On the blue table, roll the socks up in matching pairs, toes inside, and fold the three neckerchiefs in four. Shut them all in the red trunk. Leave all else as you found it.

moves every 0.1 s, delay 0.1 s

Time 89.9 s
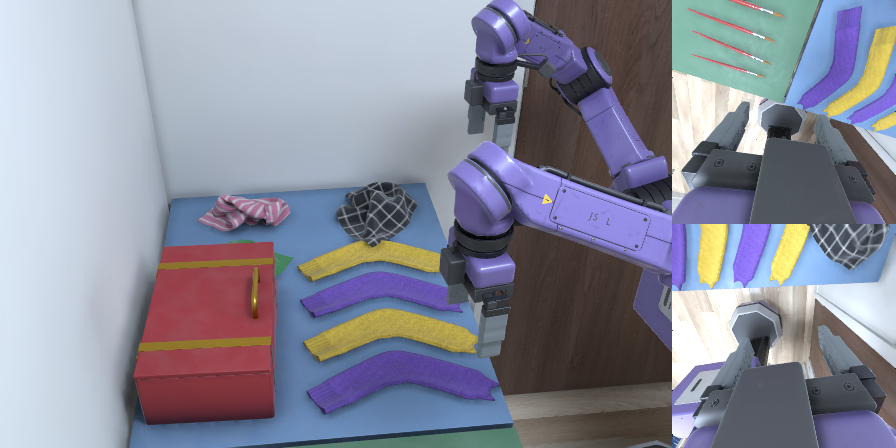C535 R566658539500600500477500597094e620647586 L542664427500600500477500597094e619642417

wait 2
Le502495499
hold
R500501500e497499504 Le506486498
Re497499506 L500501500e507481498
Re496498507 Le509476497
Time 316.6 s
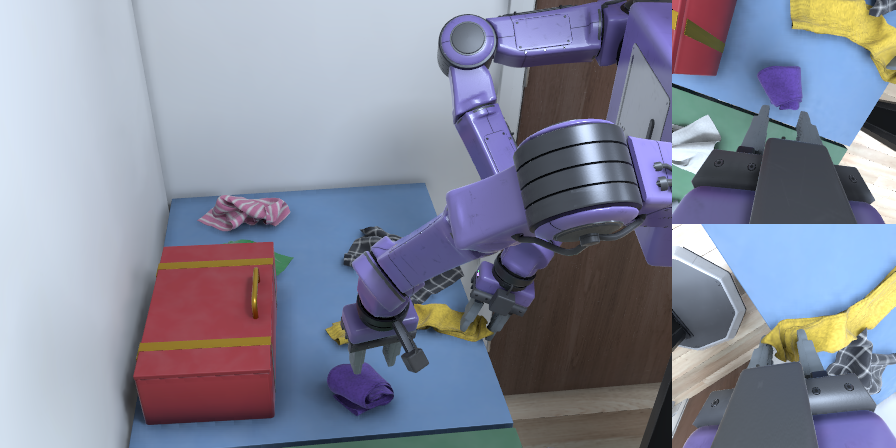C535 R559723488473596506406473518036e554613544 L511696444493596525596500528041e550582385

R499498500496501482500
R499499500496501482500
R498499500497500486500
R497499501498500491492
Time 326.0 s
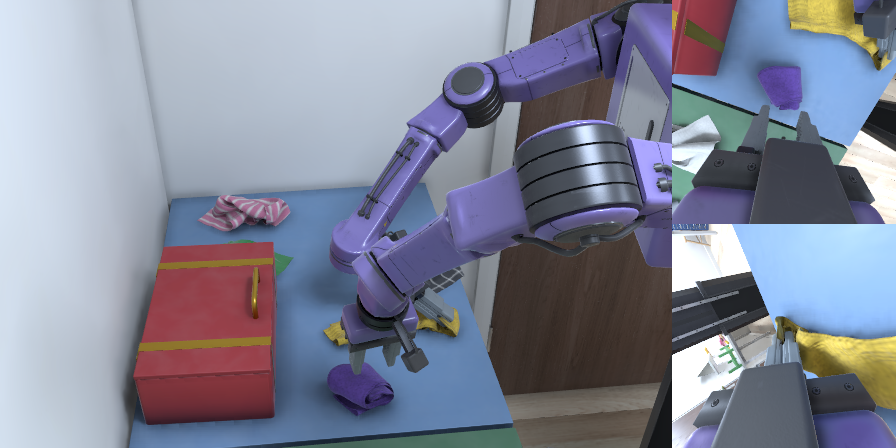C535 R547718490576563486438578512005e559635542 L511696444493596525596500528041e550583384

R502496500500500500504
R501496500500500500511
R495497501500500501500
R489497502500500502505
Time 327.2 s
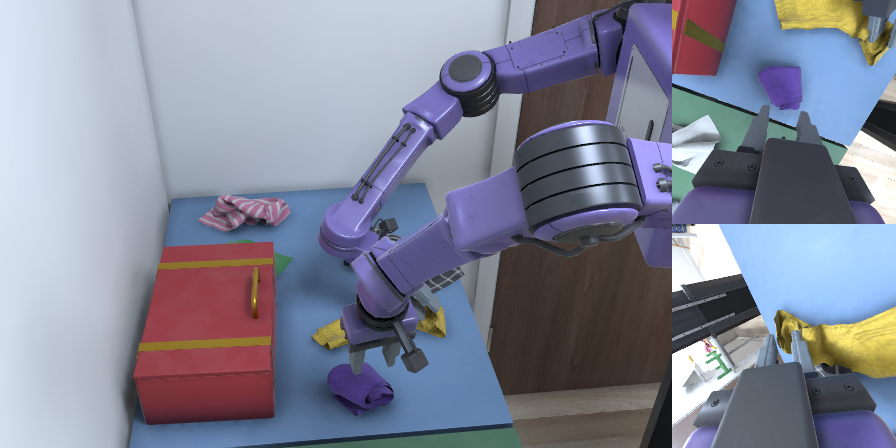C535 R539714492564576488426565515023e557628546 L510696444493596525596500528041e550583384

R497490501504500522500
R498490501504500522503
R502493500504500522500
R507495499504500522500
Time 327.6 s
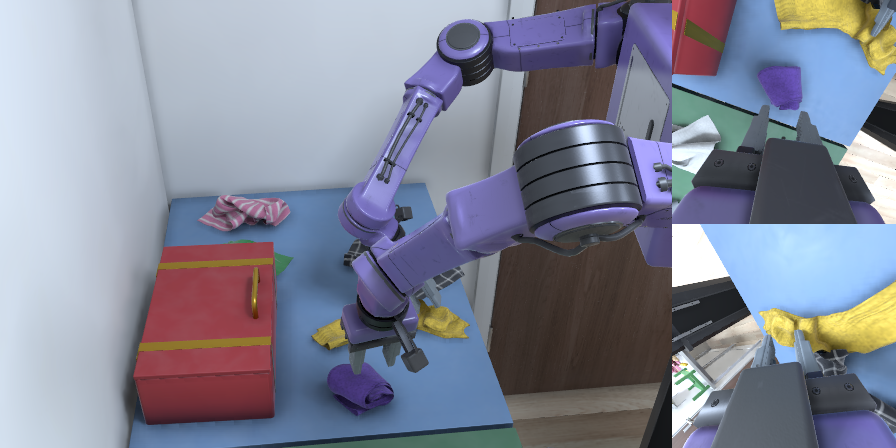C535 R538711492544590492412544518030e556617554 L511696444493596525596500528041e550583384

R512498498504500522500e500472511
R514498497504500523500e500472507
R514499497504500523500e500472502
R514498497504500523503e499471495
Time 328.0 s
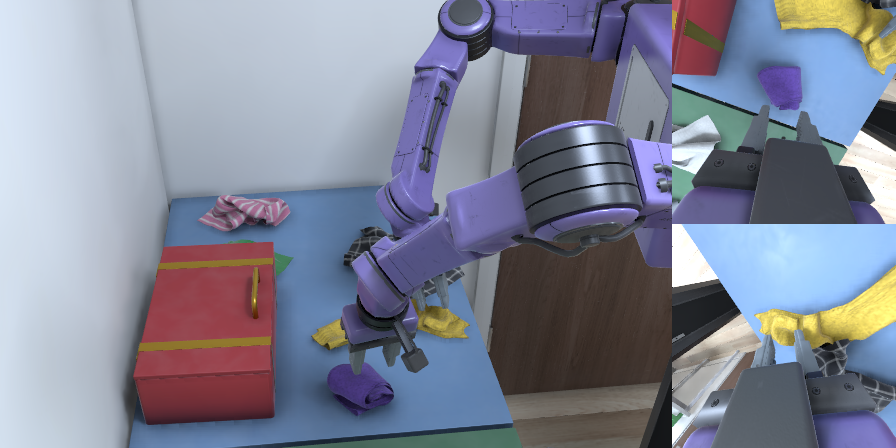C535 R542711492520598497404520519030e556608557 L511696444493596525596500528041e550583384

R514498497504500523500e498472487
R514497497504499523500
R514497497504499522500
R513497497504500521500
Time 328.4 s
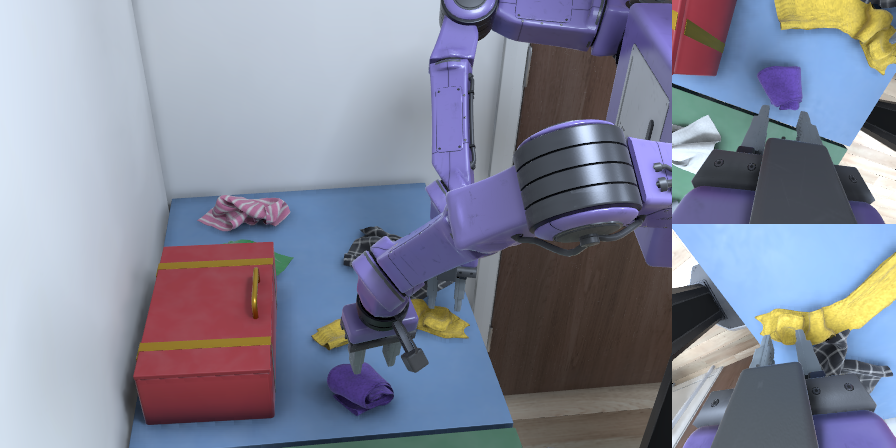C535 R546710491495600501402495519033e555599552 L511696444493596525596500528041e550583384

R509498498503500516500
hold
hold
hold
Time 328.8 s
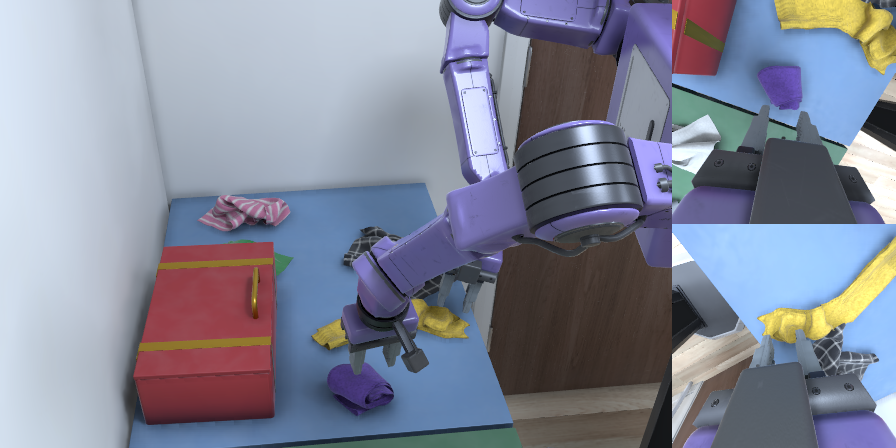C535 R548710490481598504404481519033e555596547 L511696444493596525596500528041e550583384

hold
hold
hold
R498500500499500498495 L497504515499498500492
R494502501499501496489 L494509530498496499485
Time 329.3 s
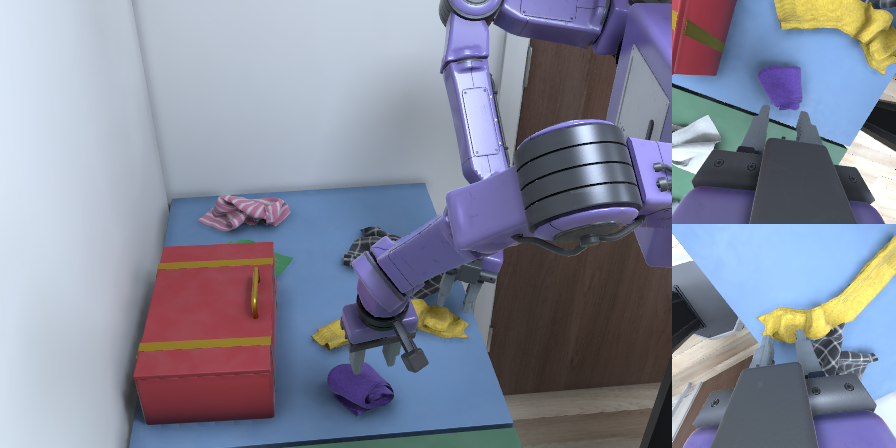C535 R548710490481598504404481519033e555596547 L511696444493596525596500528040e550583385

R492503502499501495500 L491513543497495499500
R490504503499501494494 L490515549497494499493
R491503502499500494500 L490515550497494499500
R490502501498500495495 L491515550498493499493
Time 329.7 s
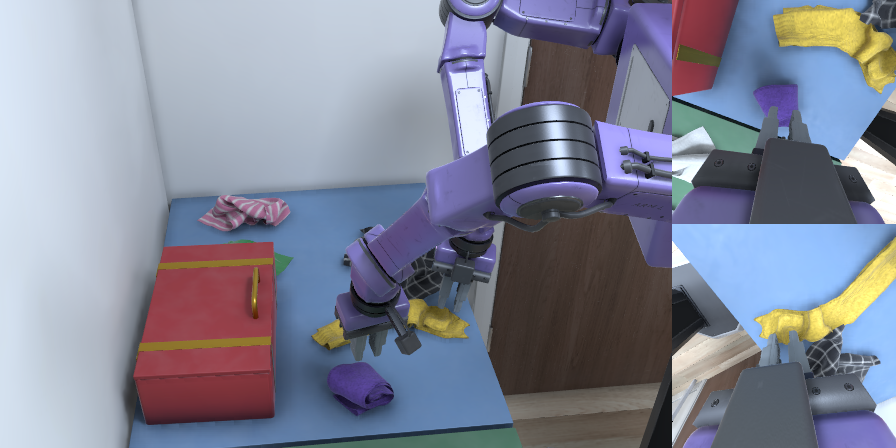C535 R546711491486599503403486520016e555597549 L508700457493597522594500533019e544585401

R491502501498501495500 L492515549498494499500e489518548
R490503501499501495496 L491515549498494499495e492519548
R491503502499501494500 L491515549497494499500e494523546
R491504502499501494500 L491515548497494500500e496525544
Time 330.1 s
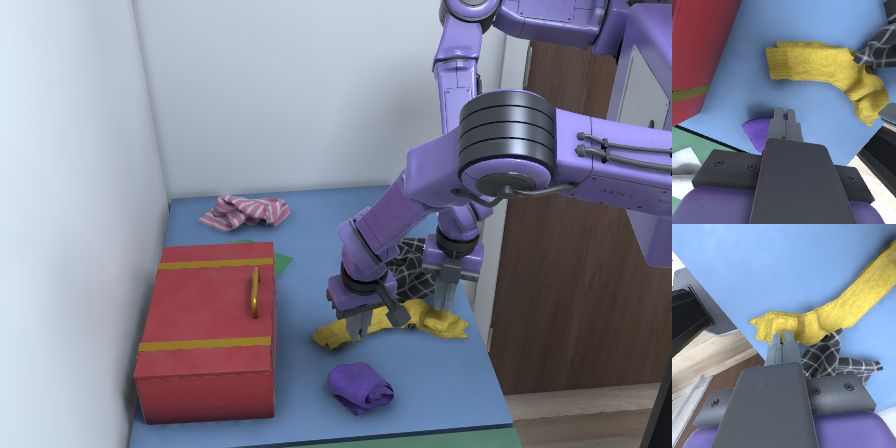C535 R543712491492600502402492521004e555599551 L505705472493598518592499540004e540591417

R493510501 L493521539498495500500e498527537
R496516501 L496527529e499529528
R499521500 L498532521
R500522500 L498532516
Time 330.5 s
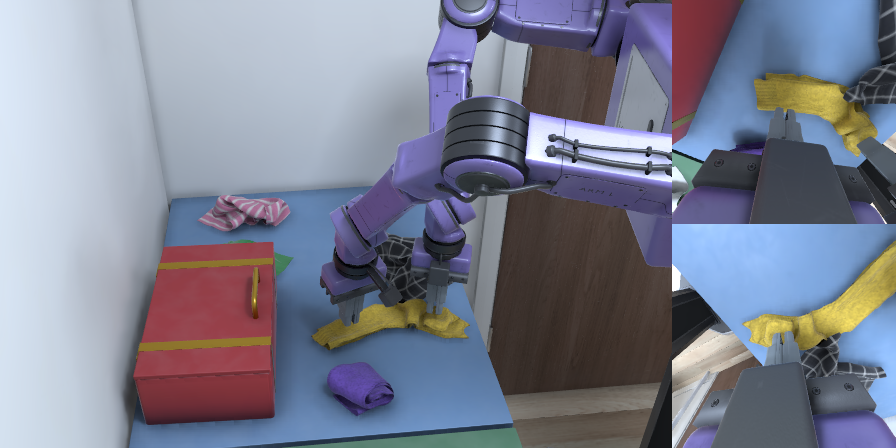C535 R541714492497600501402496521004e555602552 L503711484492598516590500544004e540597426

R500516500 L499524511
R500509500
hold
hold
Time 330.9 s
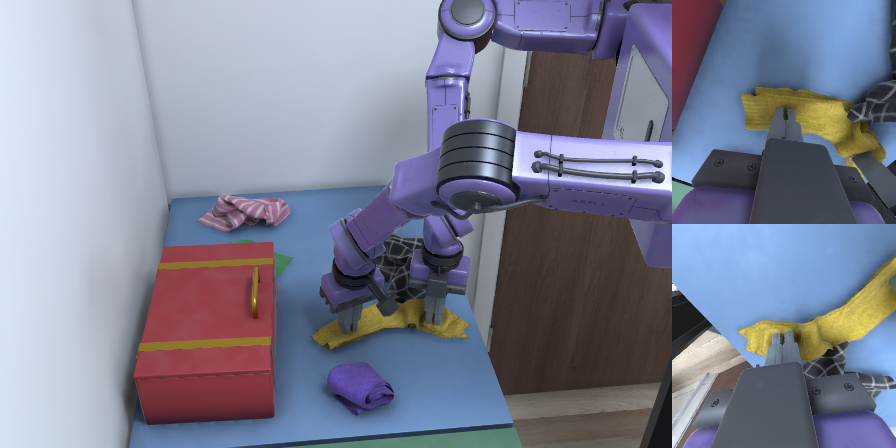C535 R541720492497600501402497521004e554606550 L502720488492598516590500545004e540606431

hold
hold
R500501500 L499501500
R500503500 L499502500
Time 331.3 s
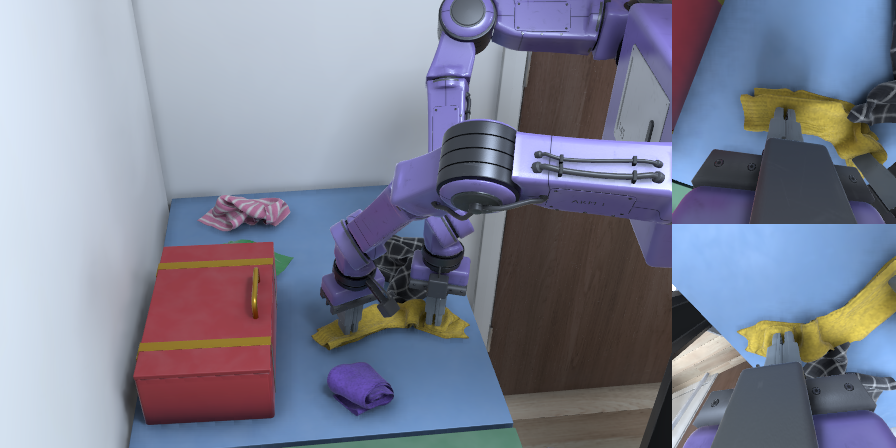C535 R541720492497600501402496521004e554606550 L502720488492598516590500545004e540606431

R500504500 L500504500
R500505500 L500505500
R500505500 L501506499
R500506500e499506501 L500506500
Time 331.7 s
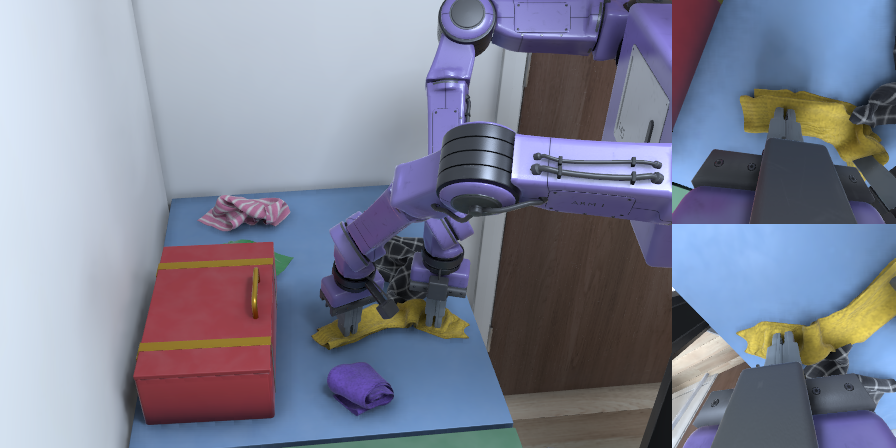C535 R541721492497600501402497521004e554607549 L502721488492598516590500545004e540607431

R500505500e501505501
R500499500e499500500 L500500500
Re500496498
hold
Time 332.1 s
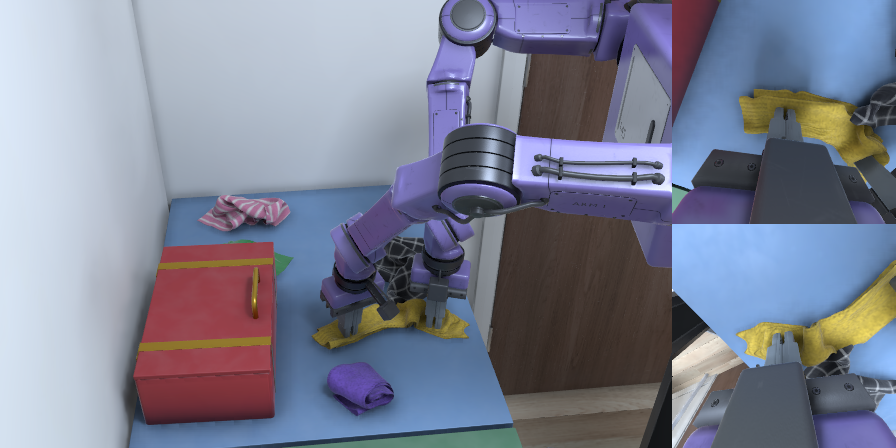C535 R541722492496600501402496521004e554607549 L502721488492598516590500545004e540607431

hold
R500500500
hold
hold
hold
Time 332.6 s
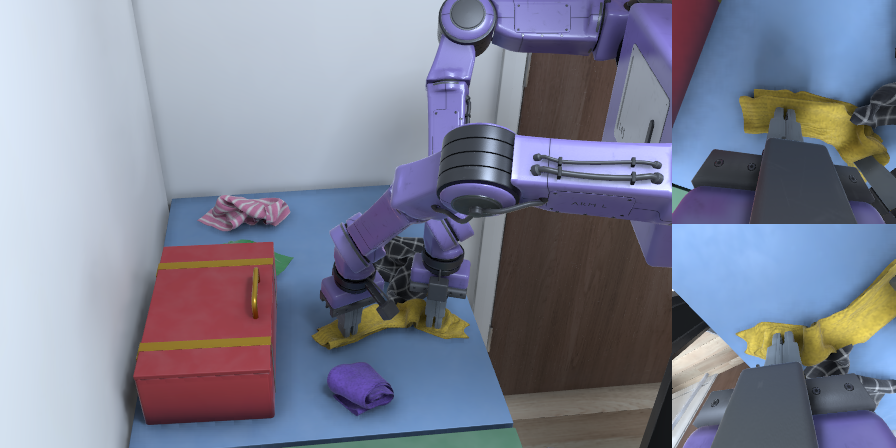C535 R541722492497600501402496521004e554607549 L502721488492598516590500545004e540607431

R500501500500499501500 L500501500500501500500
hold
R500501500500499502500 L501501500
R504501499 L504501500
R508501499 L507501500
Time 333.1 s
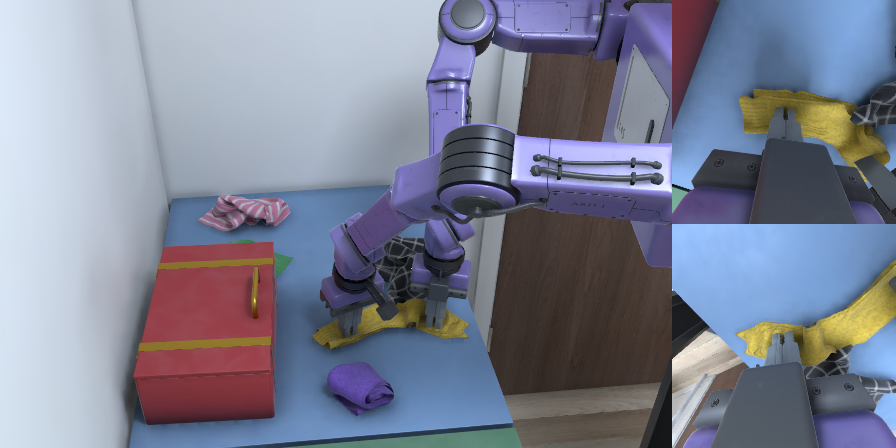C535 R541722492495600501402495521004e554606549 L502721488492598516590500544004e540607431

R511501498 L510502501
R513501498 L512502501
R514502498 L512502502
R514502499 L513502502
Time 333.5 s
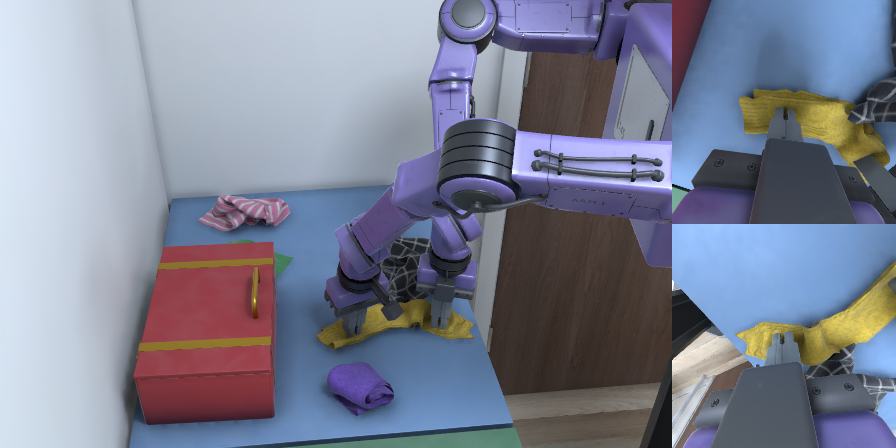C535 R544722491494600501402494521004e554606548 L505721488492598516590500544004e540605432

R514502499 L512502501
R514502499 L512502501
R513502499 L509502501
R512502499
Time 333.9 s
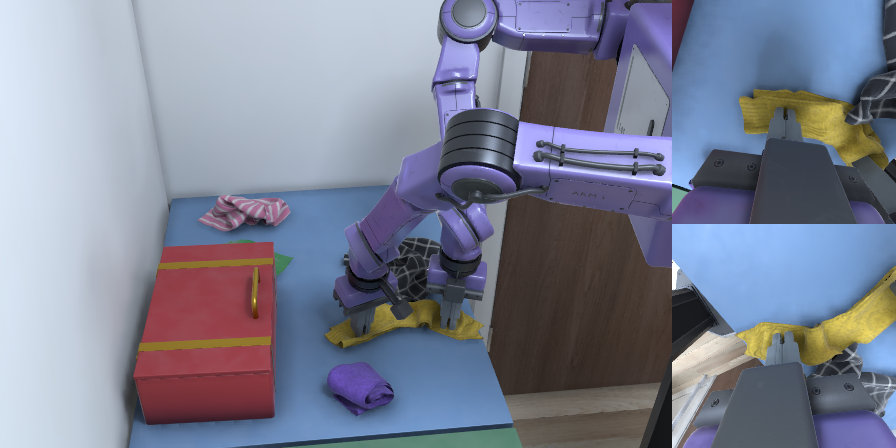C535 R548722491494600501402494520004e554605547 L509721489492598516590500544004e541603433

R510502499
R510502499
R510501499
R510501499
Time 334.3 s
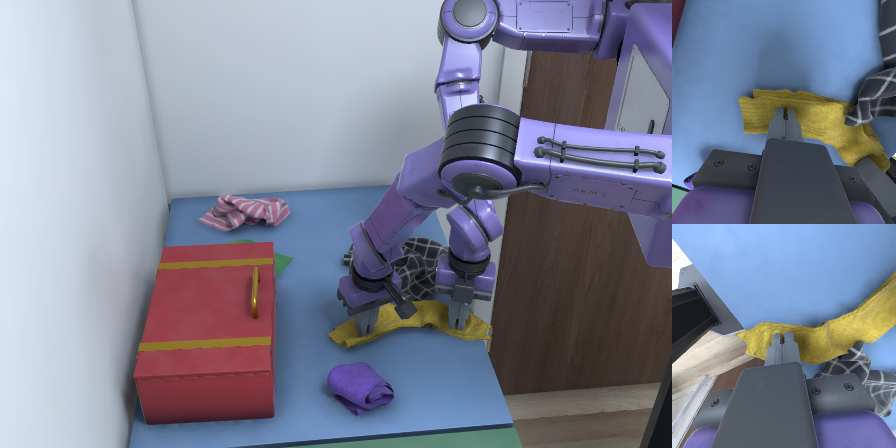C535 R551722490494600501402494520004e554604546 L509721489492598516590500544004e541603434

R509502499 L501501500
R509502499
R510502499 L501502500
R510502499
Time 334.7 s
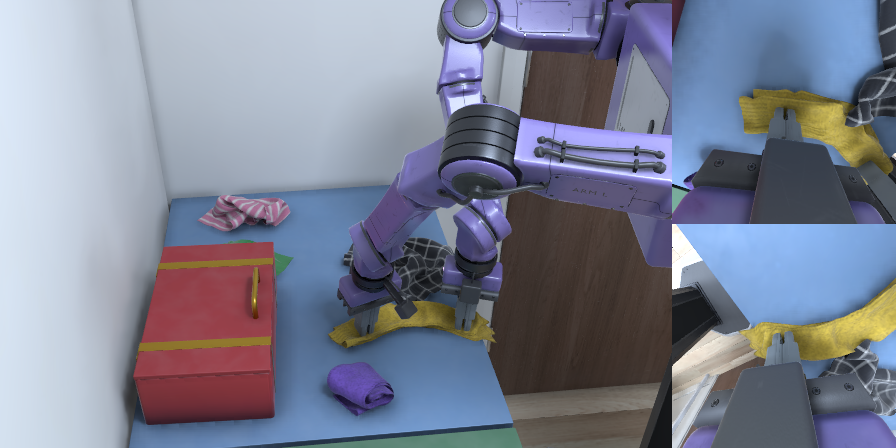C535 R554722490494600501402494520004e554604545 L509721489492598516590500544004e541603434

hold
hold
hold
hold
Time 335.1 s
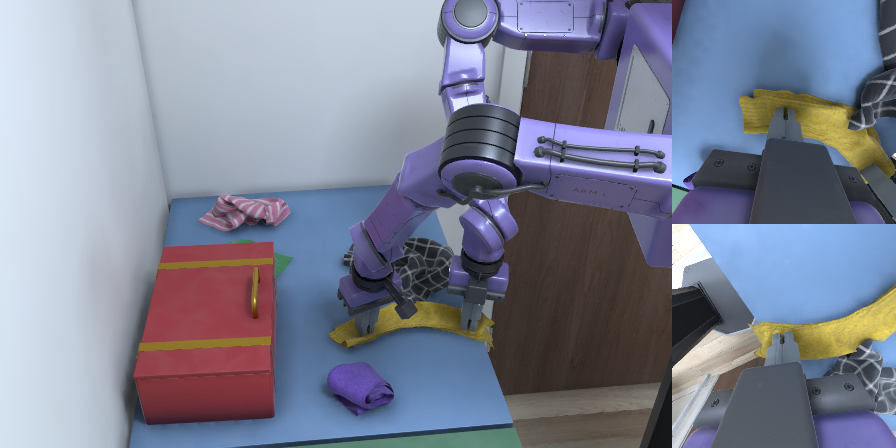C535 R556722490494600501402494520004e553604545 L510721489492598516590500544004e541603434

hold
hold
hold
hold
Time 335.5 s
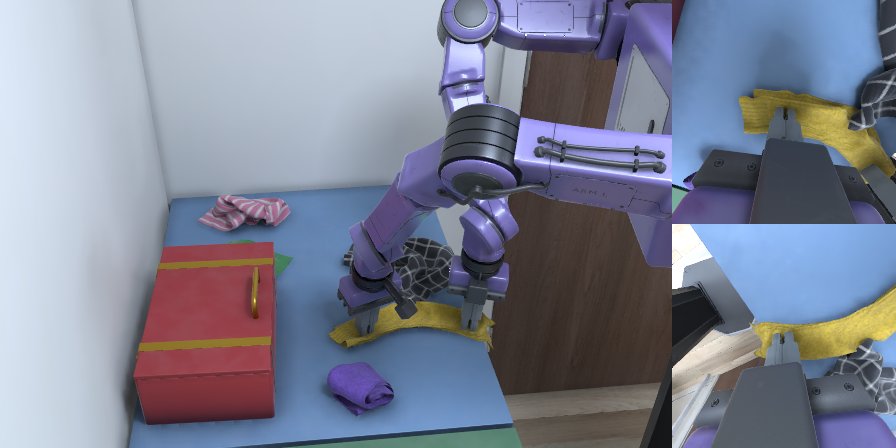C535 R556722490495600501402495520004e553604545 L509721489492598516590500544004e541603434

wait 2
R501489500502501506516
R501480500504502512527
R503481499505503518500
R506490499505502520512e500493472
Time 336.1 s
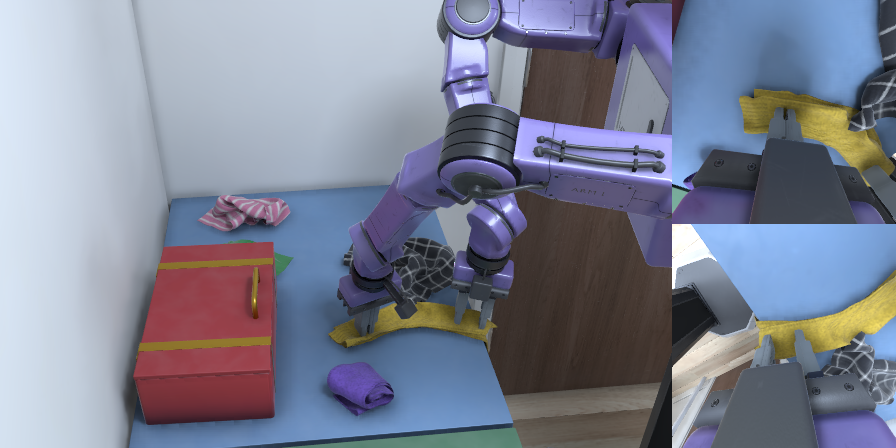C535 R557717490485599504404484522031e554599541 L509721489492598516590500544004e541603434

R508500499505501520500
R508504498504501520511
R509505498504501520500e501520468
R509505497504501521512e501529473
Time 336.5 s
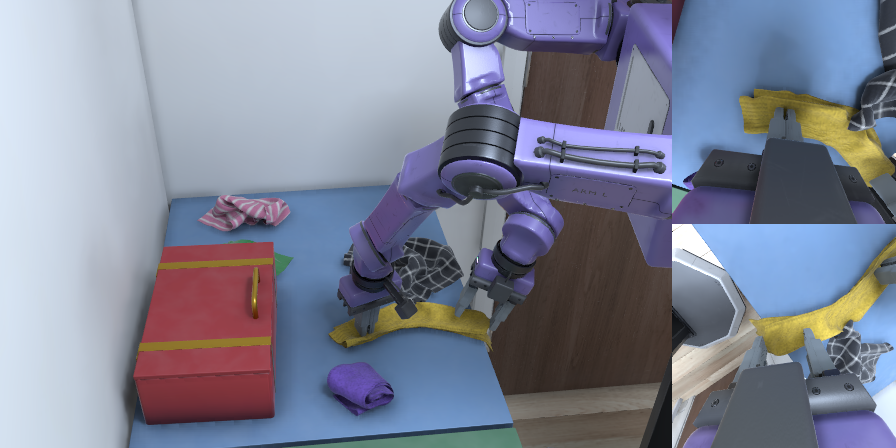C535 R559718489464593510410463522054e554602531 L510721489492598516590500544004e541603434

R510505498505501520500e502534478
R509505498504500519500e504537480
R506503498503500514500e504528485
hold
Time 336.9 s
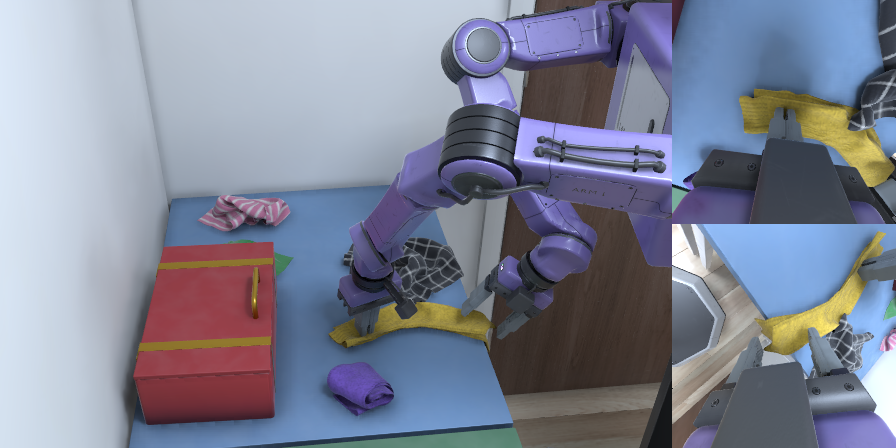C535 R562719489446583514420444520066e554612525 L510721489492598516590500544004e541603434

R501500499
hold
hold
hold
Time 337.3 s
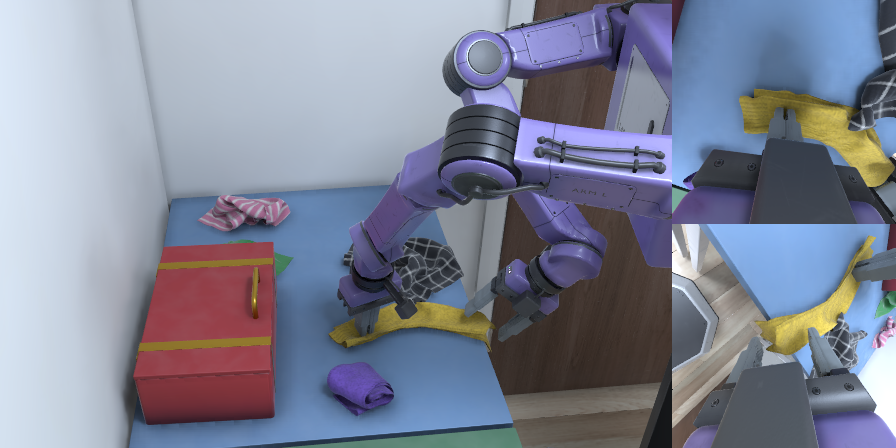C535 R562719489443581514421442520066e555614524 L510721489492598516590500544004e541603434

hold
L500502500
L497502500
L494502500
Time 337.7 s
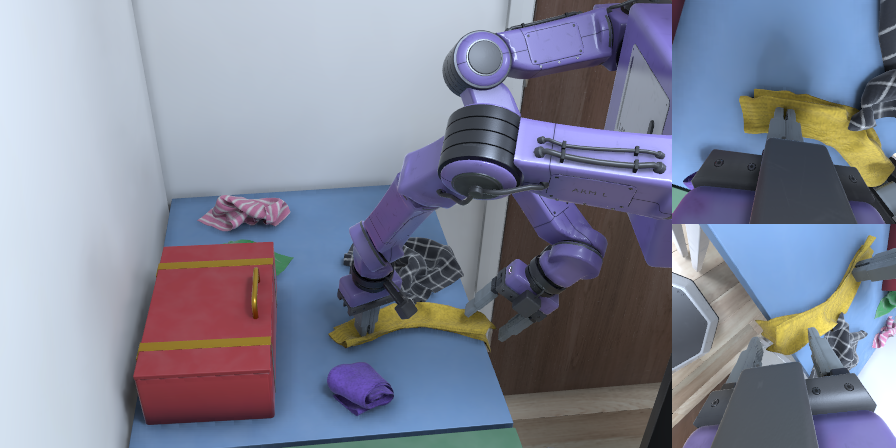C535 R562719489443581514421442520066e555614524 L509721489492598516590500544004e541603434

L492501500
L491501499
L490501499
L491501499
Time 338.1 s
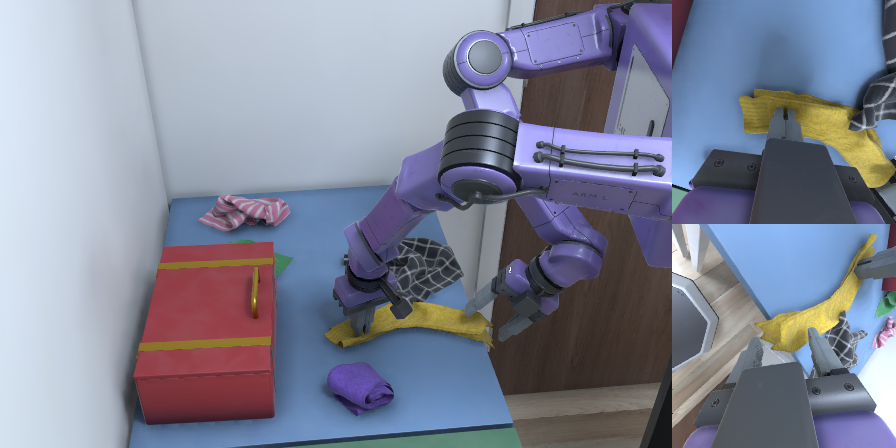C535 R562719489443581514421442520066e555614524 L507721489492598516590500544004e541604433

hold
L497502500
hold
hold
L499492500500500500508
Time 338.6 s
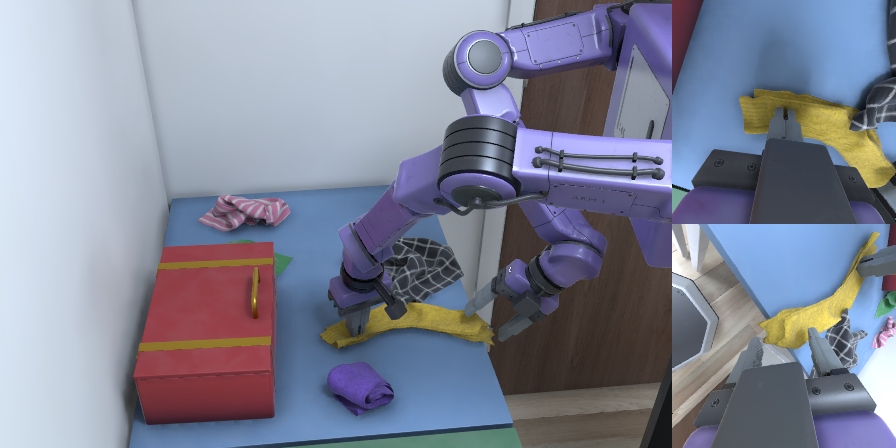C535 R562719489443581514421442520066e555614524 L506721488492598516590500544004e540605432

L499482500500500500516
L500473500
L500470498499500500503
L499472483500501500500
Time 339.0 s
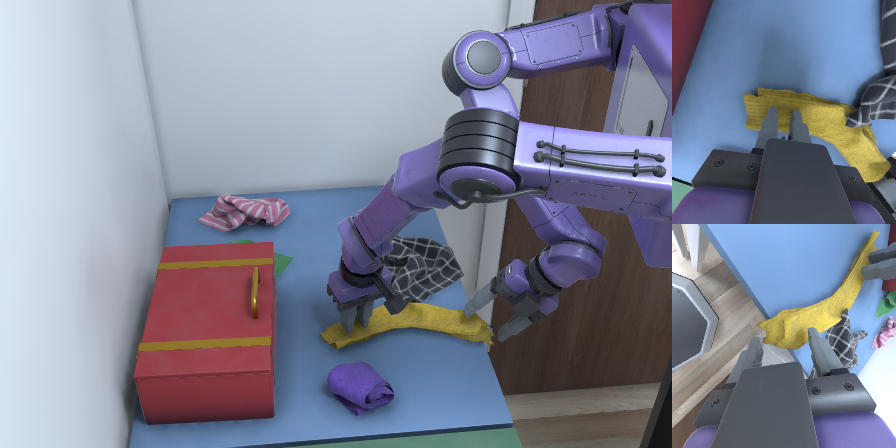C535 R562720489443581514421442520066e555614524 L505716488492598516590500544023e541599431

L497476466501502500503
L495480451502502500500
L495481445502502500500e501478449
L495482443502502501500e503482447
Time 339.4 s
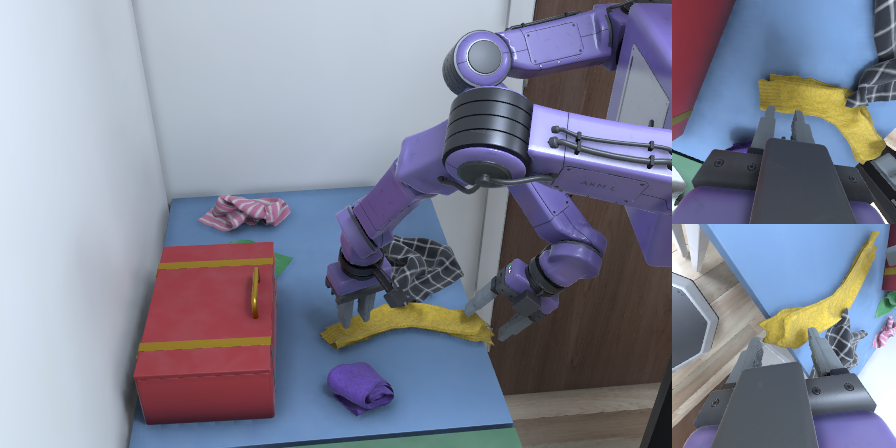C535 R562719489443581514421442520066e555614524 L504708478492598517591500542026e540591420

L496482444502502501505
L496482444502503501500
L496482444502503500503
L495482443
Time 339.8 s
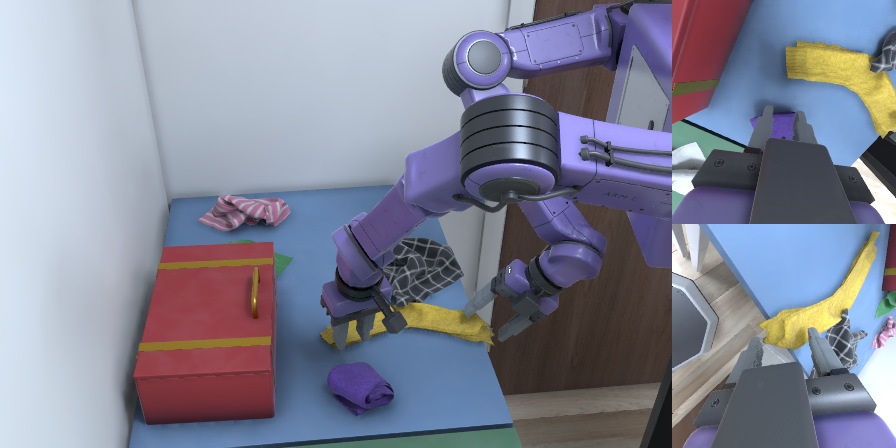C535 R562719489443581514421442520066e555614524 L503702460491598520592500540034e543586402

L495482444502502500503
L495482444502502501500
L496482444502502501503e525499446
L496482444502502501500
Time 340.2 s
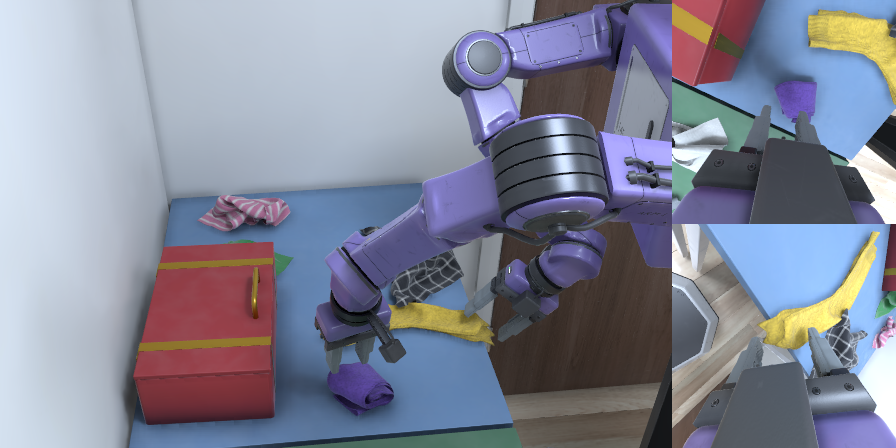C535 R562720488443581514421442520066e555614524 L501697444491597522592500538037e547585390

L496483447502502501500
L497488461
L498493478500501500500
hold
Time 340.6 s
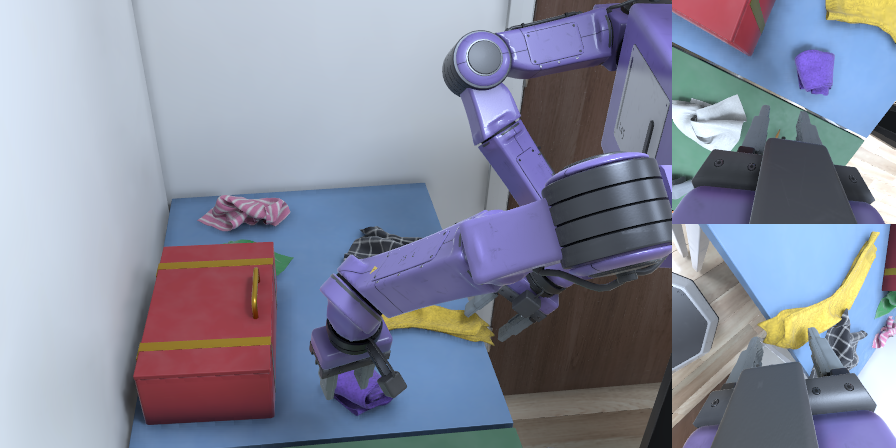C535 R562719488443581514421442520066e555614524 L500692426491596525593500536040e557585373

hold
hold
hold
R499507499500500501500e500512506
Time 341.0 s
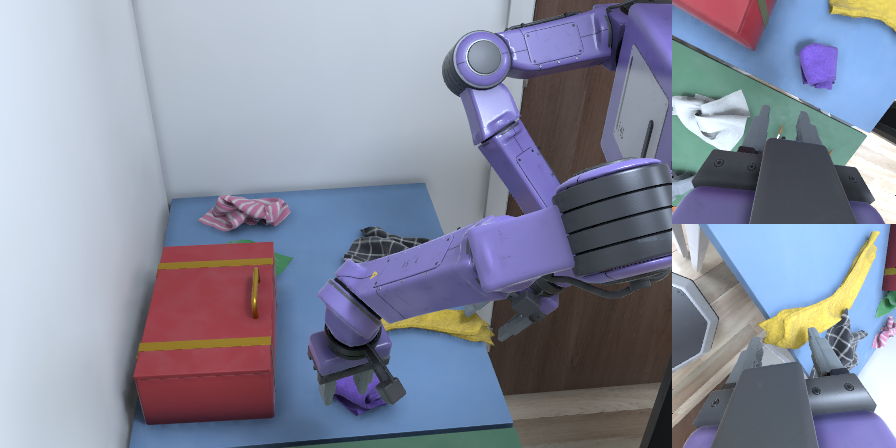C535 R562720489443581514421442520066e555614524 L500691425491597524593500536040e557585373

R498514499e501523511
R497520499500500502500e502532515
R497521500e504534516
R499515500e504526512
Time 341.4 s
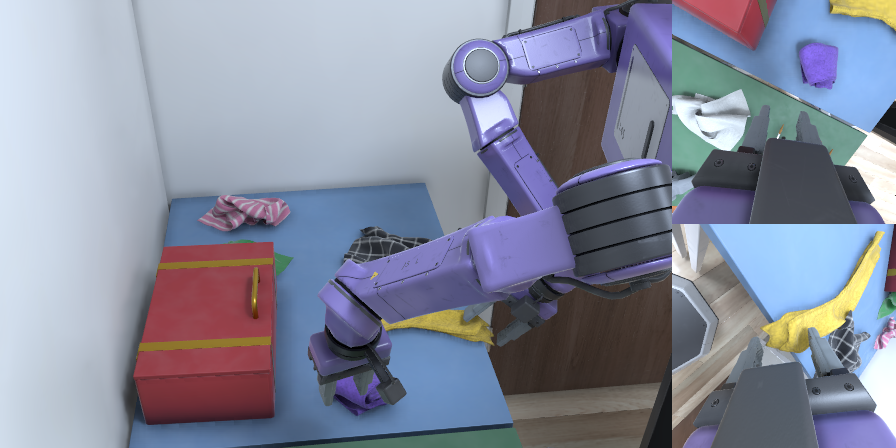C535 R562724488442580515422441520066e555622527 L500691425491597524593500536040e557585373

hold
hold
R500501500
hold
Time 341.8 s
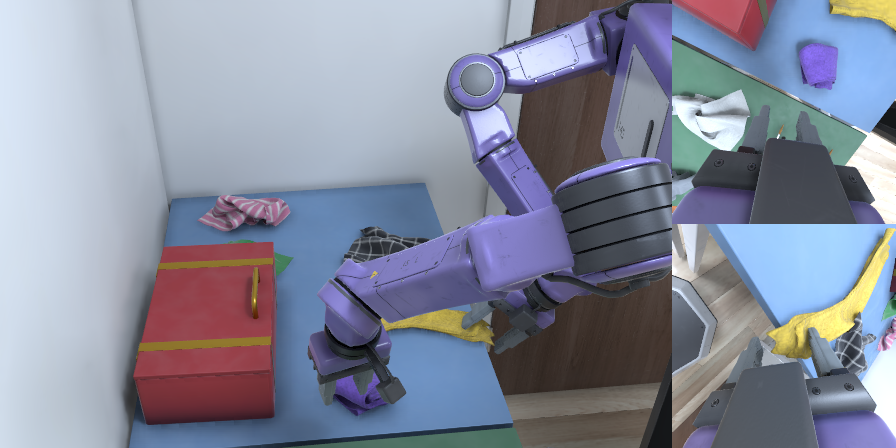C535 R562727488442580515422440520066e556626529 L500691425491597524593500536040e557585373

hold
R500500500
hold
R498499500
R497498501500500499493
R496497501
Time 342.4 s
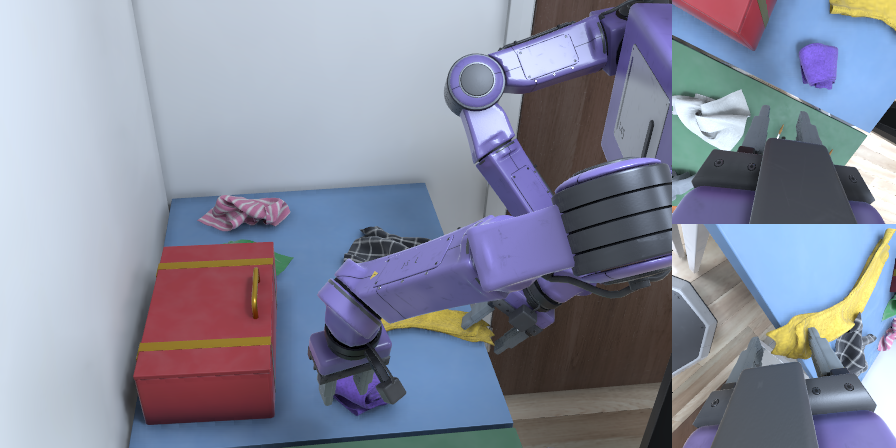C535 R561726488442580514422440520065e556625529 L500691425491597524593500536040e557585373

R496497501500500499488
R496498501500500499500
R497498501500500497493
R497498501498500493500
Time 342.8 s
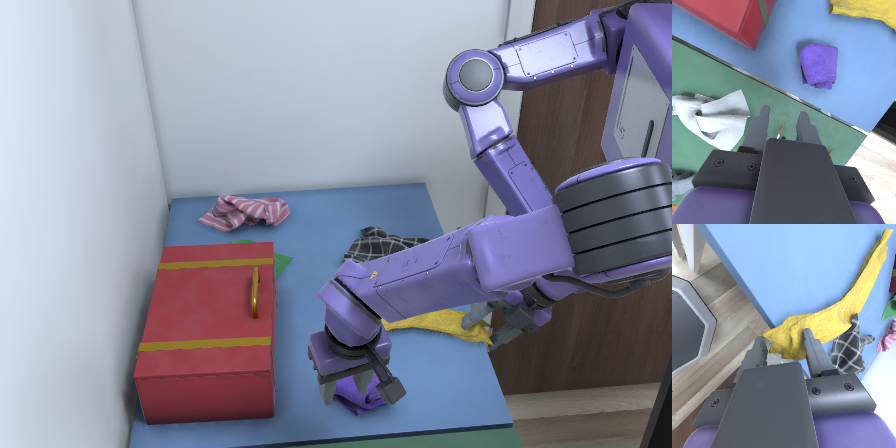C535 R560726488443581514422441520047e555624530 L500691425491597524593500536040e557585373

R498498501497500488496
R498497501496500485500
R499497501496500483497e497486527
R499497500496500483500
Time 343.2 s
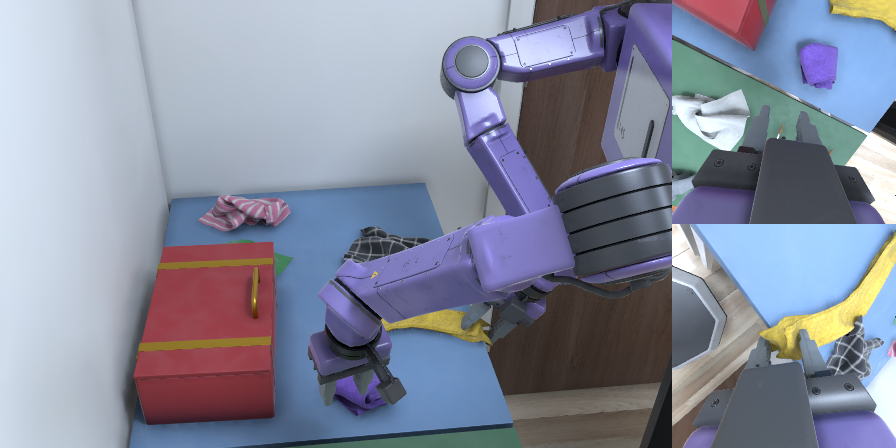C535 R559724489455588512414453521040e554619537 L500691425491597524593500536040e557585373

R499497500496500483495
R499497500495500483500
R499498500495500482497
R499498500495500482500
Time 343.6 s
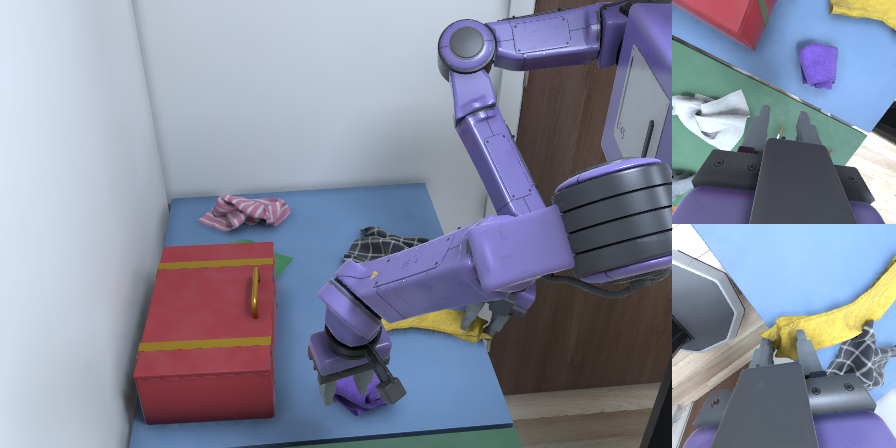C535 R559723489469595508408468523032e554616543 L500691425491597524593500536040e557585373

R499498500495500482500e503497523
R499498500495500482500
R498498501496500484497
R496499501497500488496
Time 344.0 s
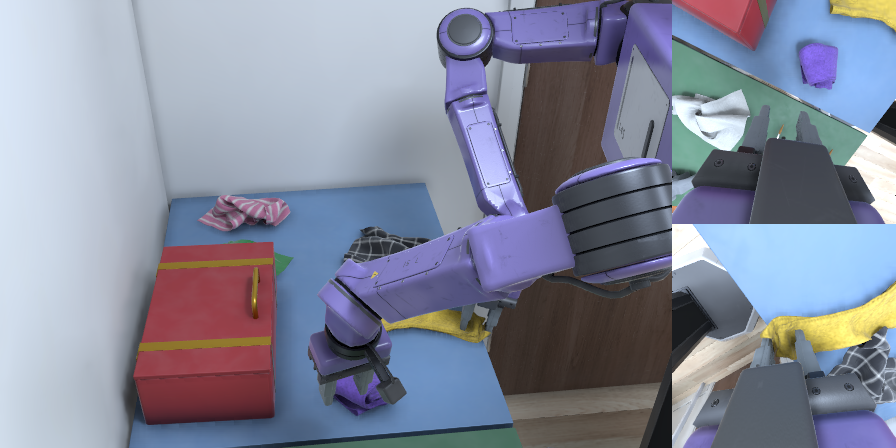C535 R559722489488599503404487524029e554614550 L500691425491597524593500536040e557585373

R495499501498500492492
R495500501498500495500
R494500501499500496492
R494500502499500496500
